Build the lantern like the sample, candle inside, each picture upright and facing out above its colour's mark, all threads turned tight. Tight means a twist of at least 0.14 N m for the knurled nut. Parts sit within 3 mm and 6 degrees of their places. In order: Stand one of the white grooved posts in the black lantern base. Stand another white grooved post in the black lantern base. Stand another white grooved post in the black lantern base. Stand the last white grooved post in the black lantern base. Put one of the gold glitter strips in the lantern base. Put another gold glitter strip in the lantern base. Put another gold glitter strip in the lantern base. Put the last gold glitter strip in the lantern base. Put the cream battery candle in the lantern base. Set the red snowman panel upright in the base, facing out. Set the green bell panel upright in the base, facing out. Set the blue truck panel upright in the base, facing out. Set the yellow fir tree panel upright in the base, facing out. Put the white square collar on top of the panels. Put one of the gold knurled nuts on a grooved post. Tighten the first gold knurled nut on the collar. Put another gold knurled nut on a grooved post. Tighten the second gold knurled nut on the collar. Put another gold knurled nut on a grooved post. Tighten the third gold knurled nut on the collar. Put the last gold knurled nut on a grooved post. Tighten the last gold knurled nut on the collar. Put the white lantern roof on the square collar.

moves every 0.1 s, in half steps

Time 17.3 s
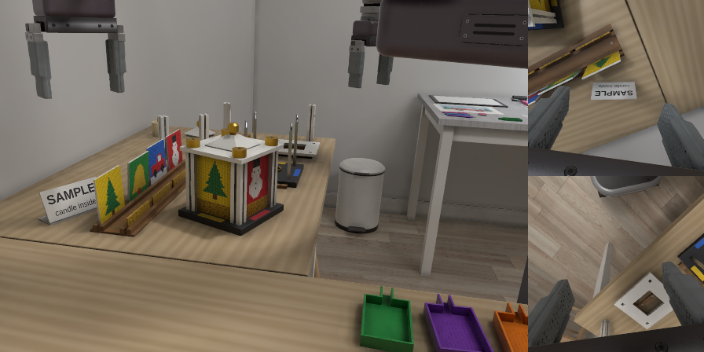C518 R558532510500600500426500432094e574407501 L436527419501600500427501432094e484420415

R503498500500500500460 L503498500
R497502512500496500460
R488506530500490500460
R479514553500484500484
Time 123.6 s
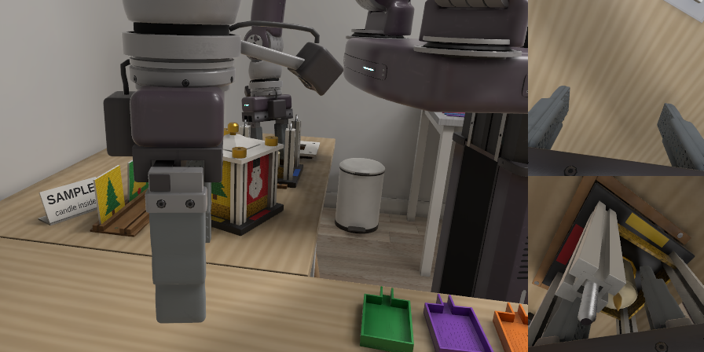C518 R505570487510599487584499555051e515445497 L487543324501600501508501400094e520435359

hold
hold
hold
R503478503
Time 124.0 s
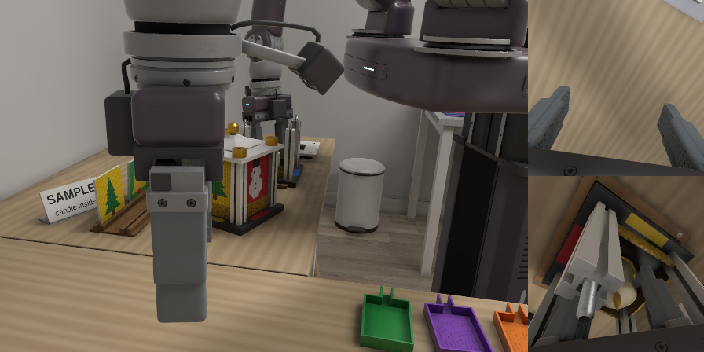C518 R505569487510599487584499555051e515445497 L487542324501600501508501400094e520435359

R503454503
R501430502
R500416503501504502500
R485412504504520502500
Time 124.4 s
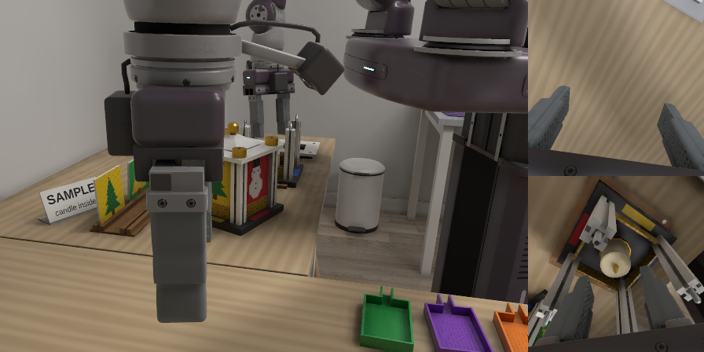C518 R505554487508599488585500553051e520433497 L487542324501600501508501400094e520435359

R465422505507534502500
R436450510507540502500
R410478513507542502500
R397498516507542502500
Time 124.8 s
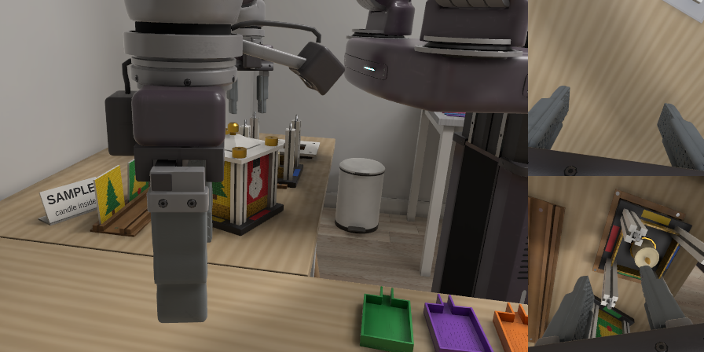C518 R490546489503600491597500526051e518424498 L487542324501600501508501400094e520435359

R396508517508540501500
R397514516508538501500
R399518515507538502500
R404522515508538504500
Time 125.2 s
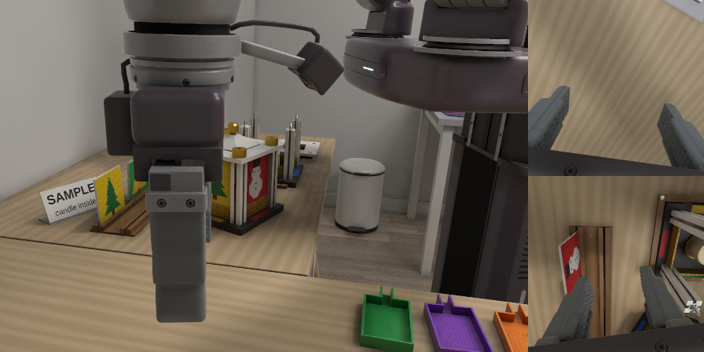C518 R468549492501600496600499498051e505431498 L487542324501600501508501400094e520435359

R412522515507536502500
R433518510507526502500
R458512508504516502500
R481504505501508502500
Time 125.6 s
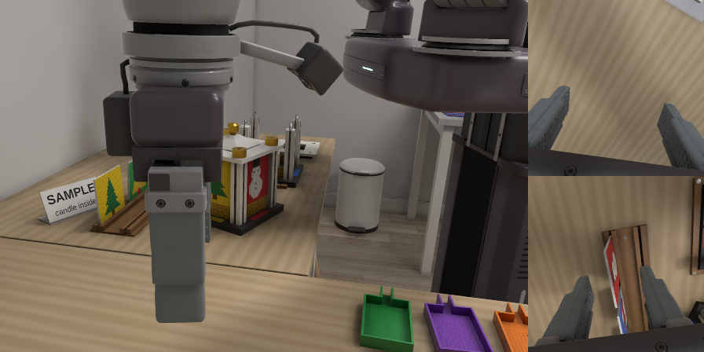C518 R455553494501600500598499482051e497439497 L487543324501600501508501400094e520435359

hold
hold
hold
R500512500501500502481
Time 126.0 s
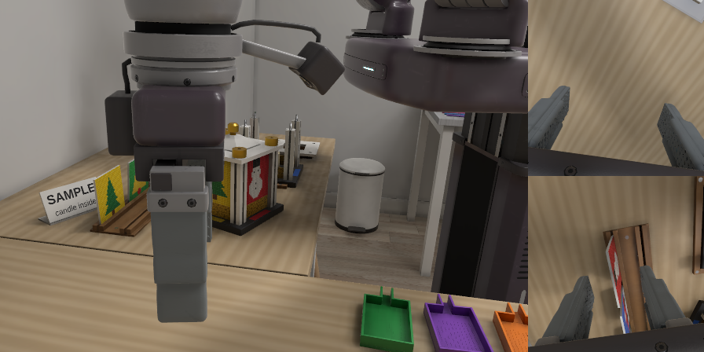C518 R455553494500600500598500481051e497439497 L487542324501600501508501400094e520435359

R502526499503500500500
R502534499
R500536500
R501528502500500500500
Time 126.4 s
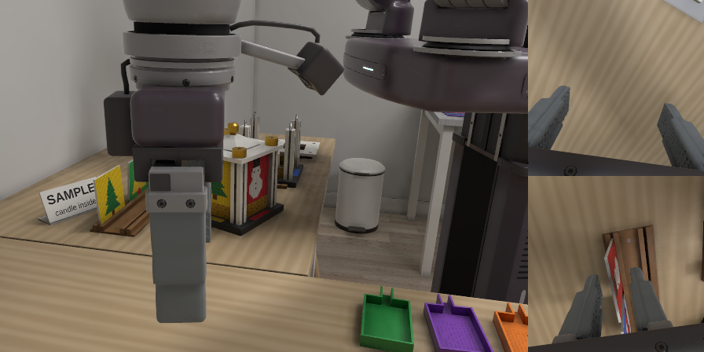C518 R455560493501600501598500481032e494444496 L487543324501600501508501400094e520435359

R504518502
hold
R501500502
hold
hold
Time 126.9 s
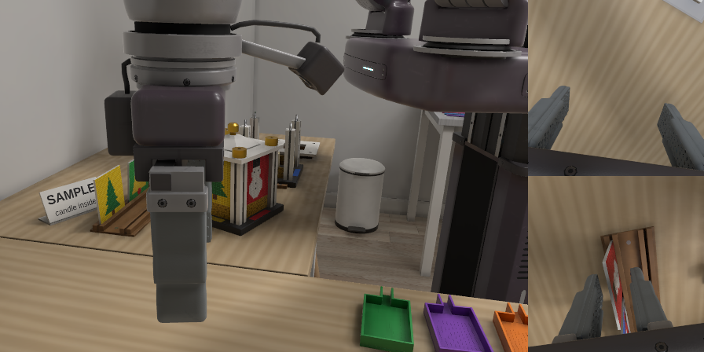C518 R455562493501600501598500481032e493446496 L487542324501600501508501400094e520435359

R501500502500500500469
hold
hold
R501498502
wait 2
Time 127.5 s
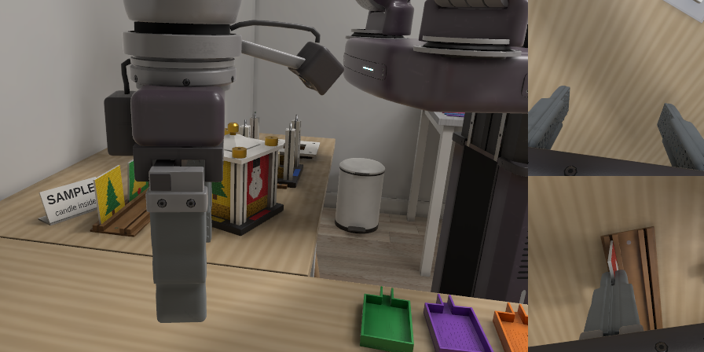C518 R455562493501600502598499481002e493446496 L487542324501600501508501400094e520435359

R501472502500502500500
R506446501500512500500
R520432499500544500500
R532434498498580501500
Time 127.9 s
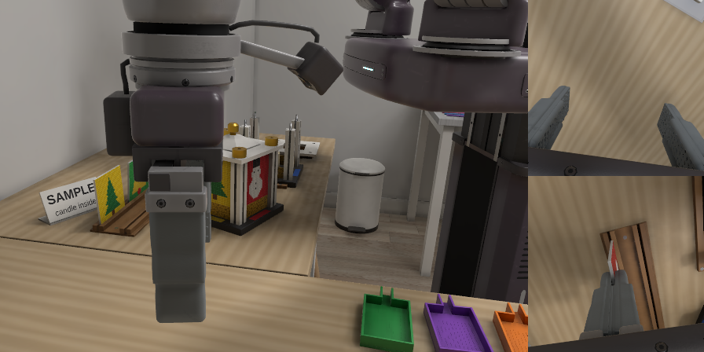C518 R456553493501600502595500468002e497439496 L487543324501600501508501400094e520435359

R539440497497600500500
R540448496499604498500
R539452497499604498500
R539452497499604498500
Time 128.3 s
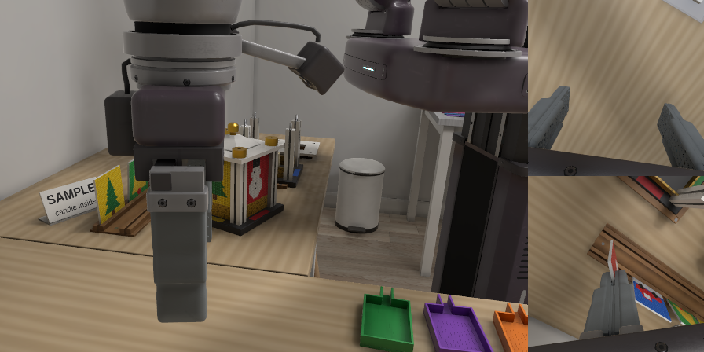C518 R464542492500600500549500413002e506429496 L487542324501600501508501400094e520435359

R540454496500604500500
R540456496500604500500
R543460496500604500500
R545466495499602498500
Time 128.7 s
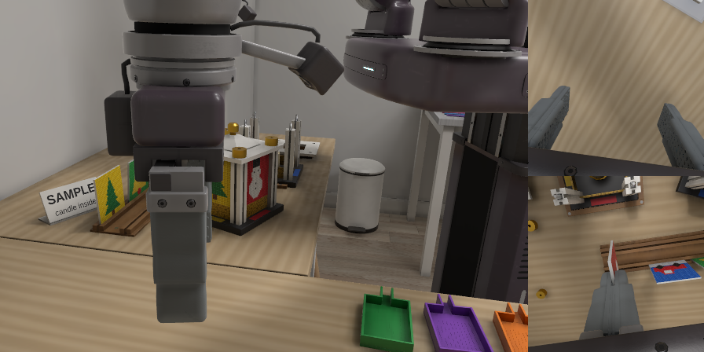C518 R471534491500600500484500401002e516421496 L487542324501600501508501400094e520435359

R547472495499602498500
R550478496499602498500
R555490495500604500500
R559500494500604500500
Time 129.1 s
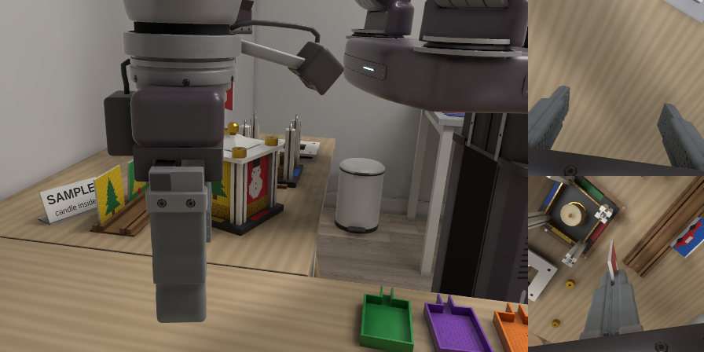C518 R482528489500600500416500446002e524416496 L487542324501600501508501400094e520435359

R556508493500602500500
R550514496499594498500
R539516497499574498500
R524512498500548500500
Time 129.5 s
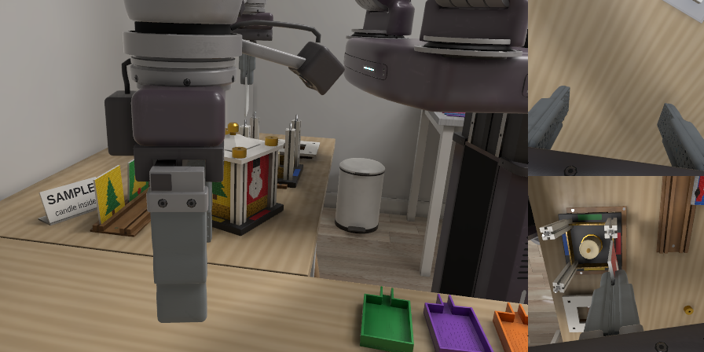C518 R492531487501600500400501509002e529414496 L487542324501600501508501400094e520435359

R513506500500524500500
hold
hold
R501498502500500500500
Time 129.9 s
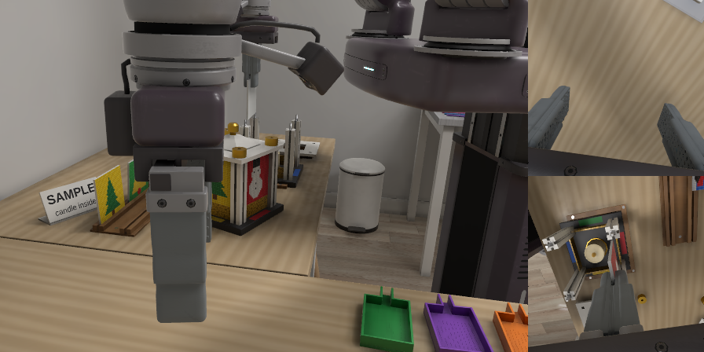C518 R494532487501600500402501519002e529415496 L487542324501600501508501400094e520435359

hold
hold
R500504500506500498500
R497508497513500497500
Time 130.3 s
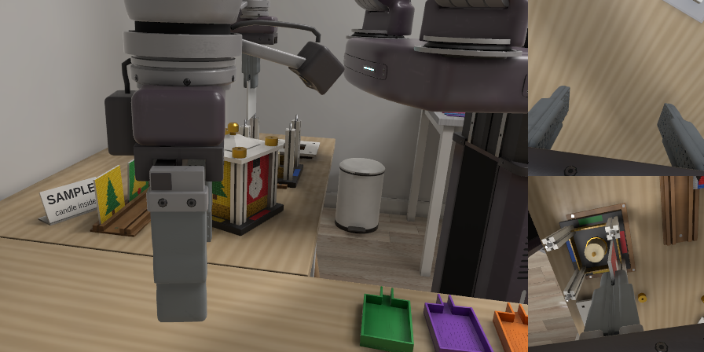C518 R493532487502600503402501519002e528415495 L487542324501600501508501400094e520435359

R497508497512500498500
R500506500
R503504503501498502500
R503504503
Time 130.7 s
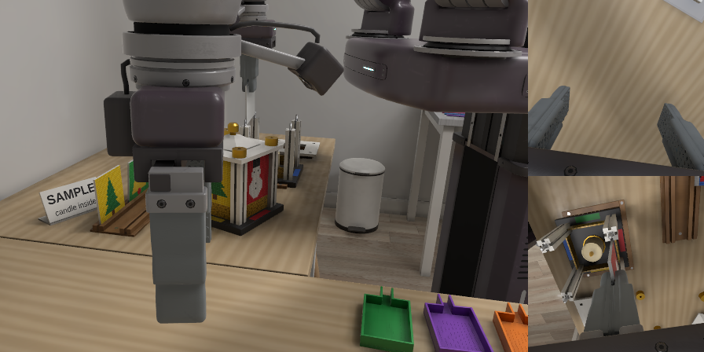C518 R493534486502600507402500519002e526416493 L487542324501600501508501400094e520435359

R501506502500500500500
R501506502500502500500
R501504502498502501500
R503502500496500501500
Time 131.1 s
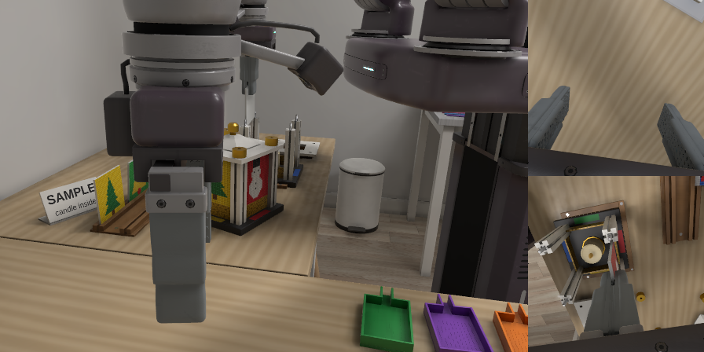C518 R493535486502600507402500520002e525417492 L487543324501600501508501400094e520435359

R503500503493500501500
R502500506491500502500
R501502507491500502500
R502502506493498501500
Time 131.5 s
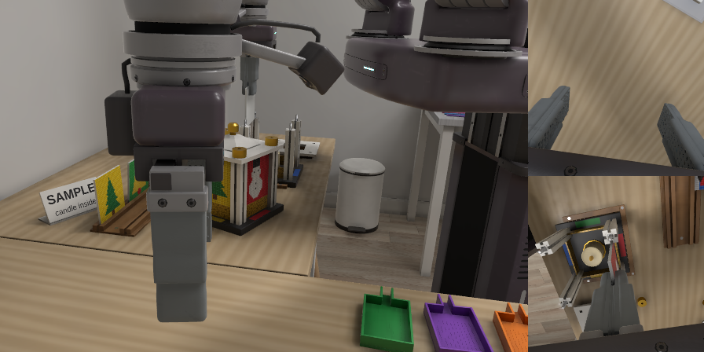C518 R493536487501600501402501519002e525417494 L487542324501600501508501400094e520435359

R502502506496498501500
R502502506497500503500
hold
R503500503
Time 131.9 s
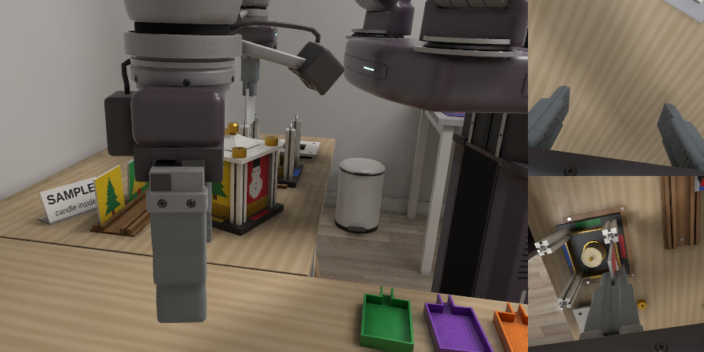C518 R493536487500600499402500519002e525417495 L487542324501600501508501400094e520435359

hold
hold
R501516502
R501538502
R501558502
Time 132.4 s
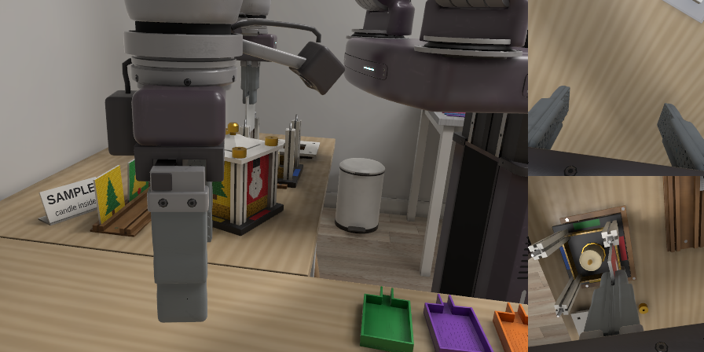C518 R493542487500600499402501519002e522419494 L487542324501600501508501400094e520435359

R501566502
R503556503
R503540503498500501500
R501526502
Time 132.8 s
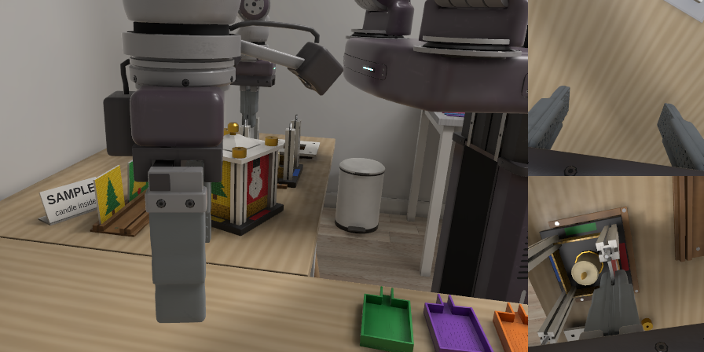C518 R493553487500600499402501519002e514428493 L487542324501600501508501400094e520435359

R501516502
R501506502
hold
hold
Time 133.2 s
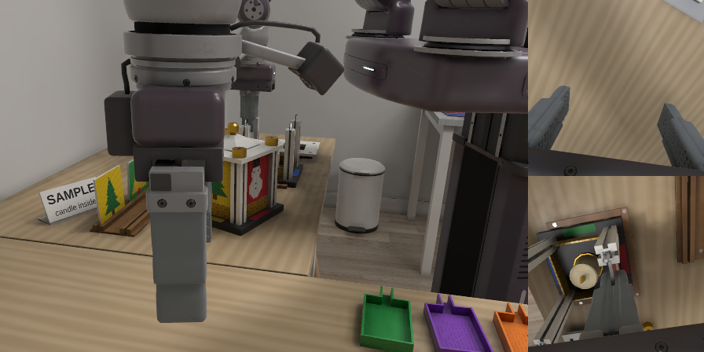C518 R493554487500600499402500519002e512430492 L487542324501600501508501400094e520435359

R503500503500500500511
hold
hold
R501498502
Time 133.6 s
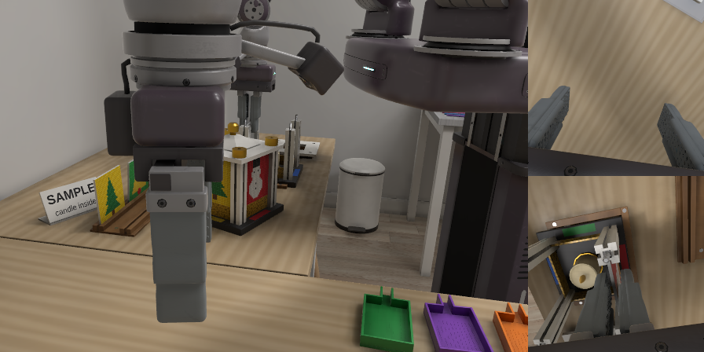C518 R493555487500600499402500519013e512430492 L487542324501600501508501400094e520435359

hold
hold
hold
R501478502500500500519
R499454498
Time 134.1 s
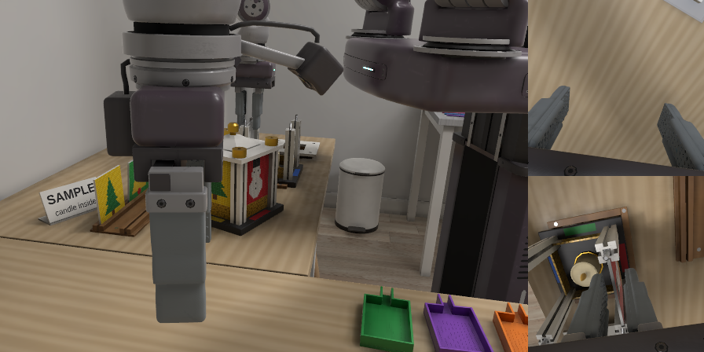C518 R493553487500600499402500519021e513428492 L487543324501600501508501400094e520435359

R482444484
R460446463
R441464445
R430486435
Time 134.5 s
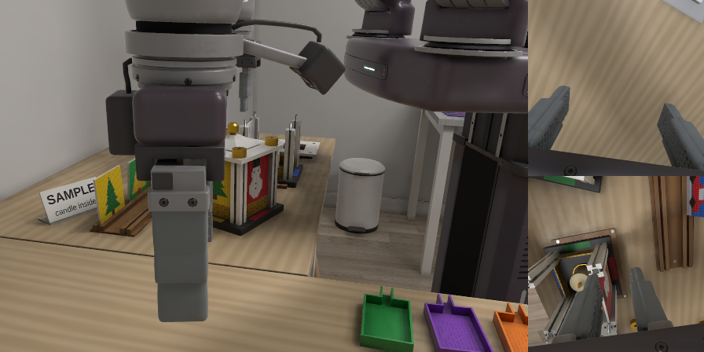C518 R483542478500600499402500519032e516423490 L488542324501600501508501400094e520435359

R424500430
R424504430
R425510432
R426516434
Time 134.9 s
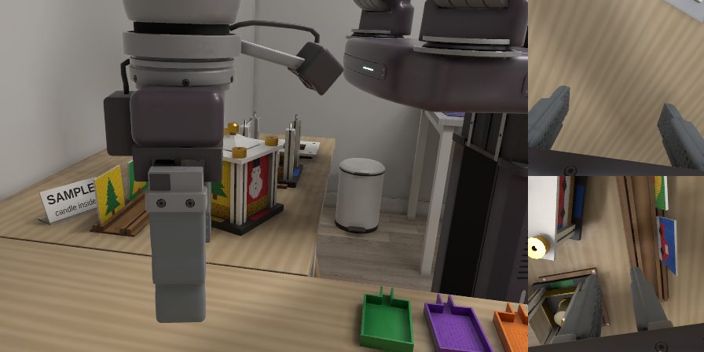C518 R467544464501600500402501519032e508430482 L487542324501600501508501400094e520435359

R426524434
R426528434500500503500
R427528435
R434526440
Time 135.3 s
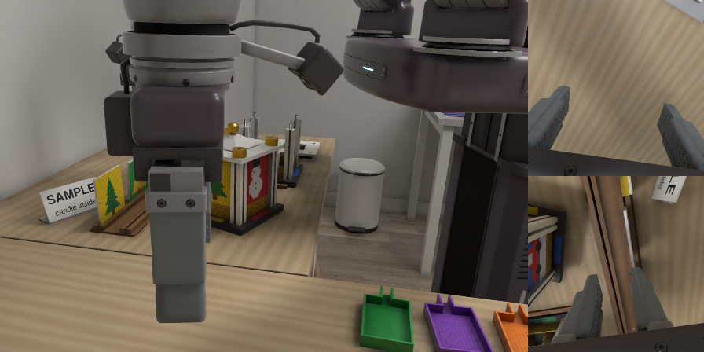C518 R452550450501600501402501519032e499443473 L487543324501600501508501400094e520435360

R452522456498500501500
R470514473
R486506488
hold
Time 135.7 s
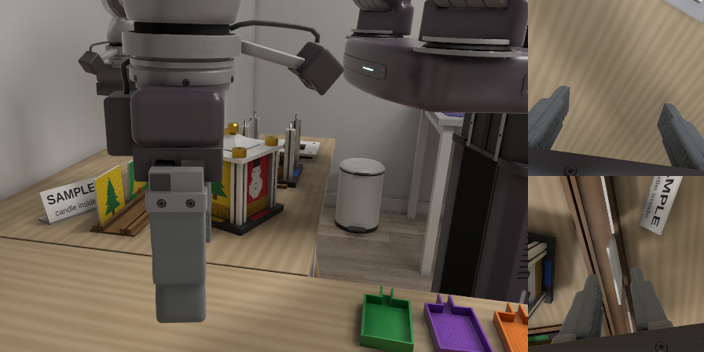C518 R446552444501600500402501519032e495452470 L487542324501600501508501400094e520435360

hold
hold
R501514502
R500528500
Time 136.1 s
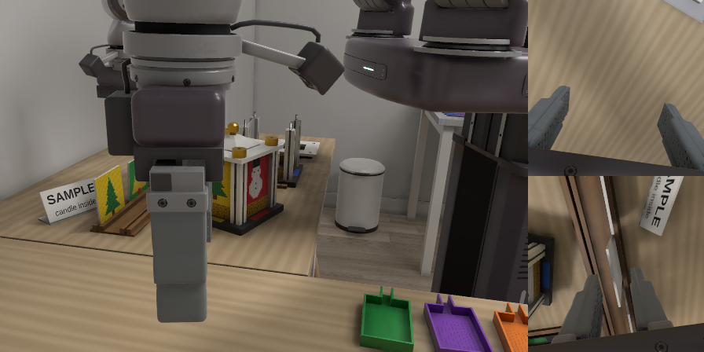C518 R446555444501600500402501519032e494453470 L487542324501600501508501400094e520435359

R501538502
R501538502
R501530502
R501520502
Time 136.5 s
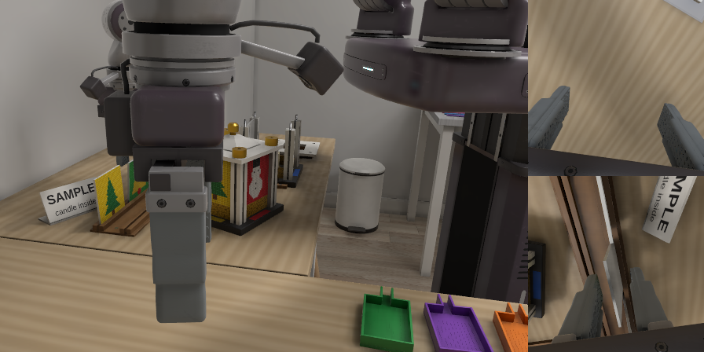C518 R445562444501600500402501519032e493459469 L487542324501600501508501400094e520435359

R501508502
hold
hold
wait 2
R503498503501500502468
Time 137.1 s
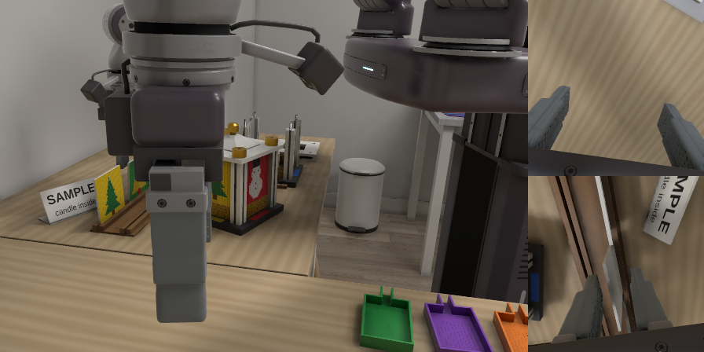C518 R445563444500600500402500519032e492460469 L487542324501600501508501400094e520435359

hold
hold
R501498502
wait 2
R501470502500498500500
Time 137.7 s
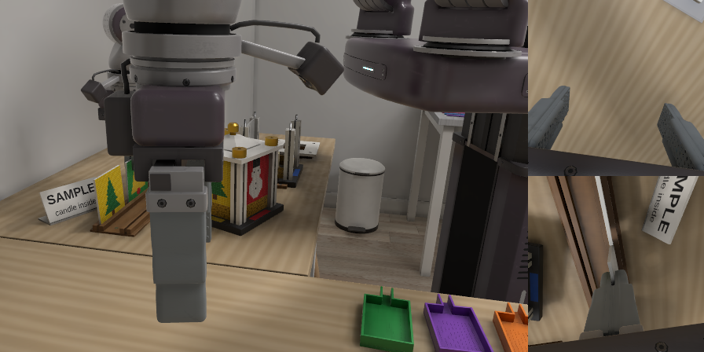C518 R445563444500600501402500519002e493459468 L487542324501600501508501400094e520435359

R503442503500490500500
R503420503500456500500
R503412503500420500500
R503414503499400498500
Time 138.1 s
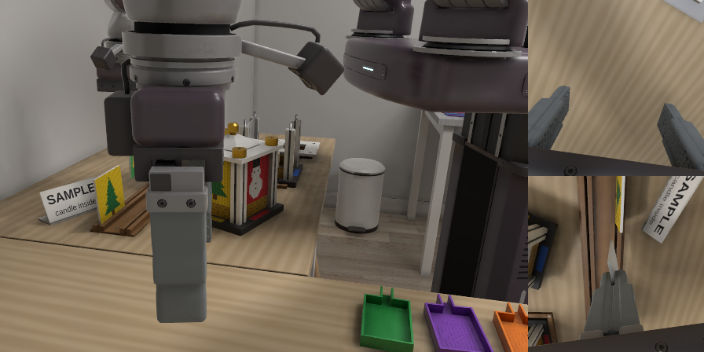C518 R445548444499600500401499489002e496449470 L487542324501600501508501400094e520435359

R505422503500394497500
R509432511502394499500
R515442519502394499500
R523456528500396500500
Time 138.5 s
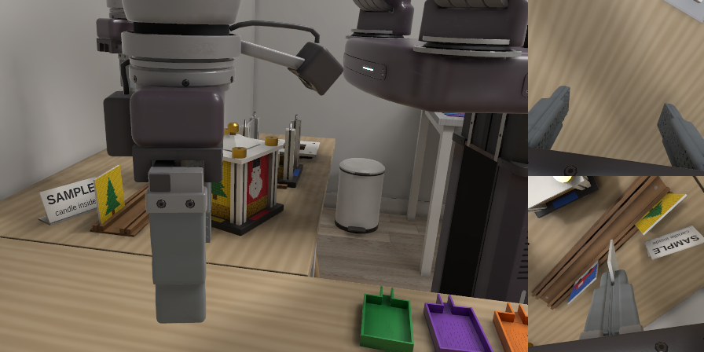C518 R447534446500600500436500423002e500439473 L487543324501600501508501400094e520435359

R529466536500396500500
R533476545502396499500
R539484551502396499500
R544490555502396499500
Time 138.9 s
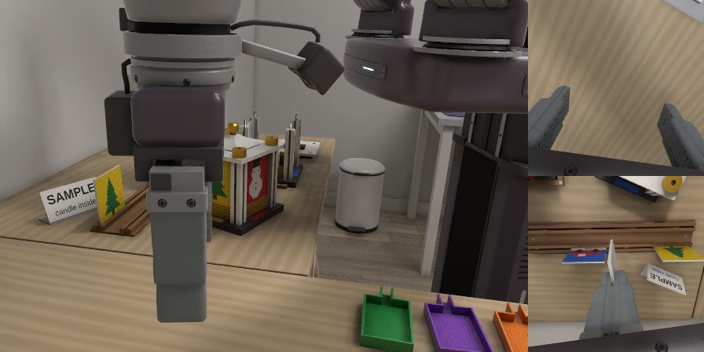C518 R453529454500600500507500400002e505431478 L487542324501600501508501400094e520435359

R548496556502396499500
R552498556502396499500
R556498550500396500500
R559498545500394500500
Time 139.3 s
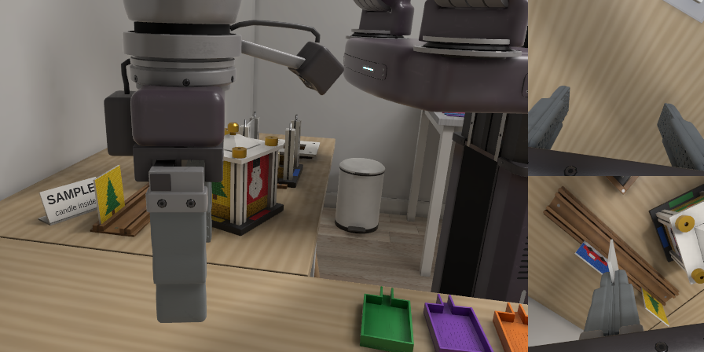C518 R464528465500600499573500432002e512424484 L487542324501600501508501400094e520435359

R561500541503394500500
R564500536503394500500
R567498529502396499500
R572498522502396499500
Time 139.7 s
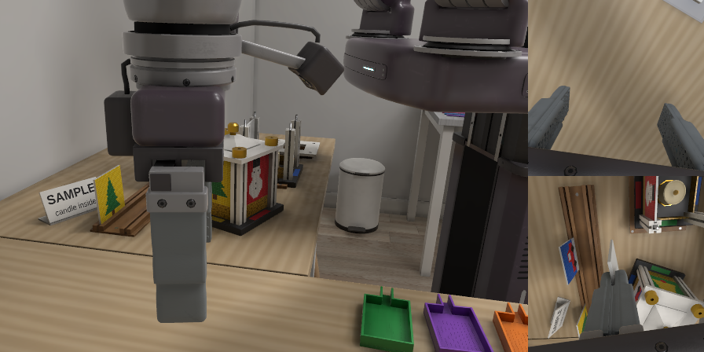C518 R477528472500600500600500502002e520418488 L487542324501600501508501400094e520435359

R573500518500396500500
R574502515500396500500
R571504515502396499500
R567506513502398499500
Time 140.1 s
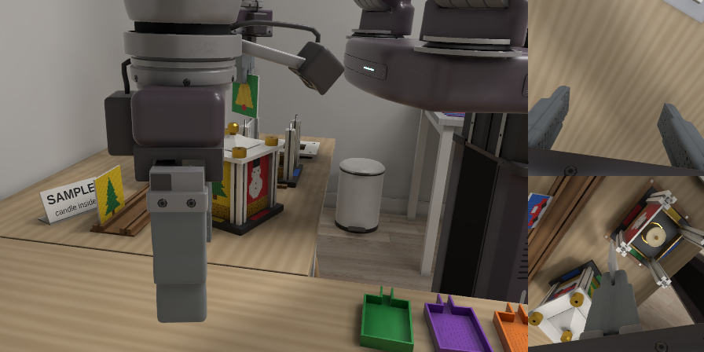C518 R492529475499600500571500571002e530414491 L487542324501600501508501400094e520435359

R557510511499404498500
R539514507499424498500
R521514507500450500500
R508510504500476500500
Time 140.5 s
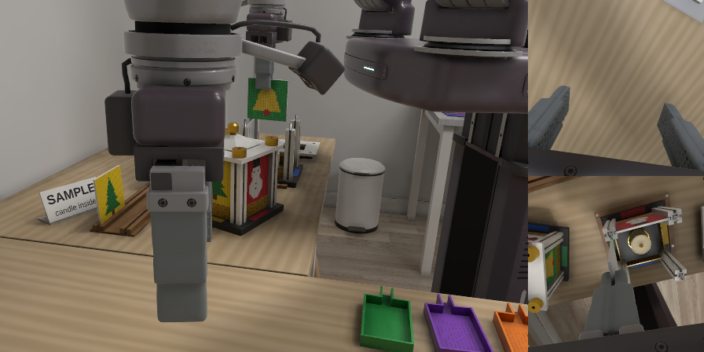C518 R500532476500600500523500597002e533414491 L487542324501600501508501400094e520435359

R504502502
hold
R503498503500500500500
R500500503499500498500
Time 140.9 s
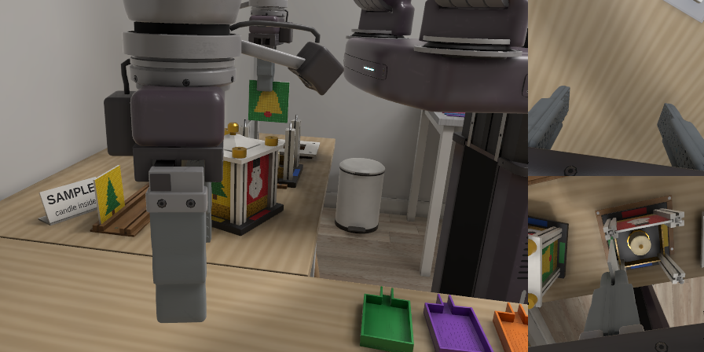C518 R501532476500600500520500598002e532414491 L487542324501600501508501400094e520435359

R497504503498500491500
R496506501497500484500
R496506501497500487500
R500506503499500493500
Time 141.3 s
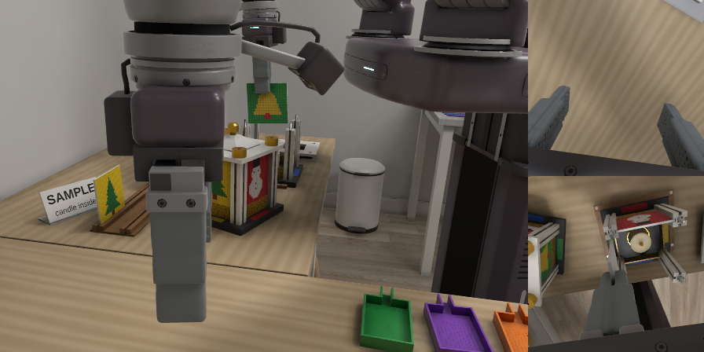C518 R500533476508600498520500598002e528416491 L487543324501600501508501400094e520435359

R503506503
R503506503500502500500
R503504503498500501500
R500504503
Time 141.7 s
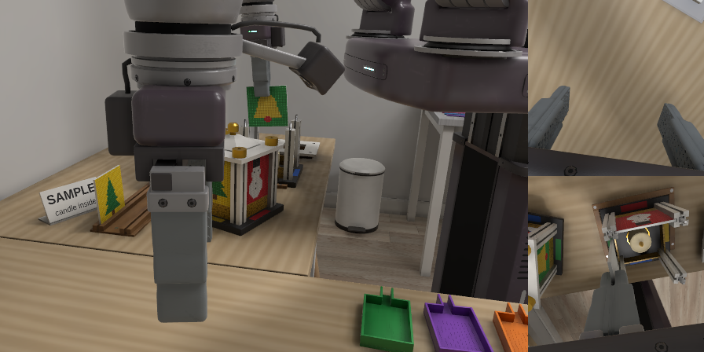C518 R500535476509600498520500598002e526417490 L487542324501600501508501400094e520435359

hold
R500502503501500504500
R501502502501500507500
R506502501502500509500
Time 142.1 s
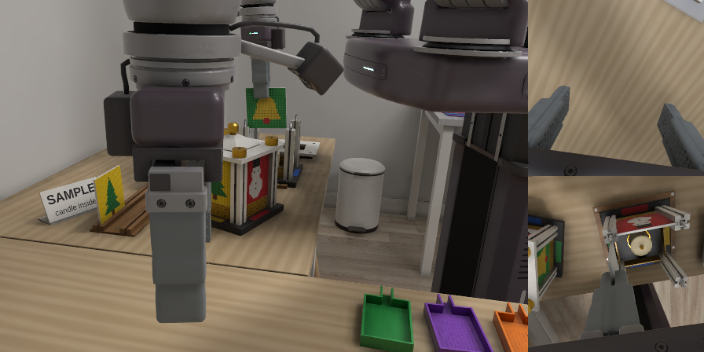C518 R499536477507600498520500598002e527417490 L487543324501600501508501400094e520435359

R506500501502500509500
R506502501501502507500
R506502501501502504500
R507502502
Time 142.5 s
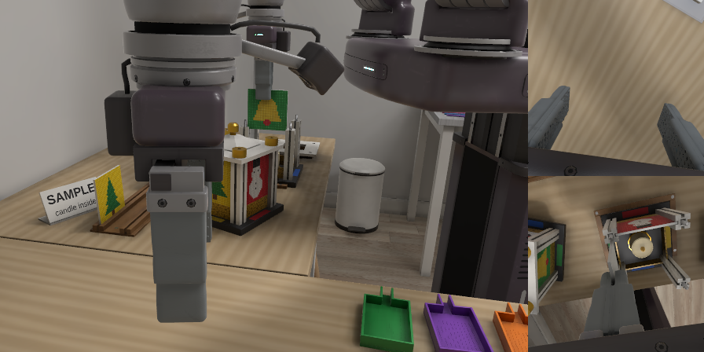C518 R500536476502600500521500598002e529416489 L487542324501600501508501400094e520435359

R504500502501498502500
hold
hold
R503518503
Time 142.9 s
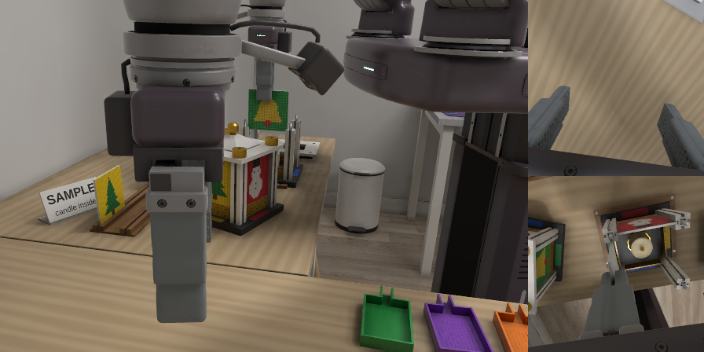C518 R501536476501600500520499598002e529416489 L487542324501600501508501400094e520435359

R503538503
R501558502
R501566502
R501558502
